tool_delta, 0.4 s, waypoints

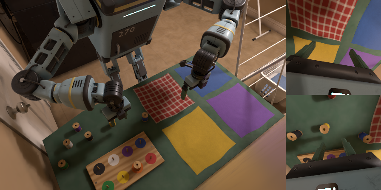R -108 759 402, 0 100 0, 80 0 60, 54. L 240 721 537, 0 100 0, 82 0 57, 110. Base. Camera 1645, 0 81 58, 100 0 0

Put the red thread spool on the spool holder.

R616525521499500500500 L500500500 B500500500
